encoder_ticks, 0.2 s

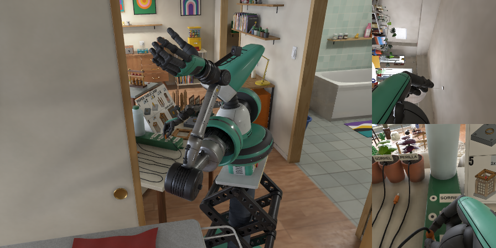R joints 35 73 -42 107 74 -37 56, 533 -263 88, 6 62 -78, 96 -25 -12, 1, tips 15 36 123, 16 60 125, 7 45 62, -10 43 56, -22 42 51. L joints 45 89 59 132 26 -101 139, 107 465 801, 66 25 71, 24 -96 11, 96, tips 15 12 123, 21 -106 124, 4 -106 125, -13 -107 122, -28 -104 102. Torso joints 238. Base. Camera -237 1106 891, 38 -82 -42, -91 -41 -3
2450,2880,1576,3262,2885,1631,2690,1,15,36,123,16,60,125,7,45,62,-10,43,56,-22,42,51,2566,3063,2718,3553,2348,903,3625,96,15,12,123,21,-106,124,4,-106,125,-13,-107,122,-28,-104,102,238,0,0,2048

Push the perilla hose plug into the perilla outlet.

2449,2875,1573,3261,2876,1633,2694,0,17,49,119,18,48,121,7,45,63,-10,43,56,-21,42,51,2566,3063,2718,3554,2348,903,3625,96,15,12,123,21,-106,124,4,-106,125,-13,-107,122,-28,-104,102,238,0,0,2048
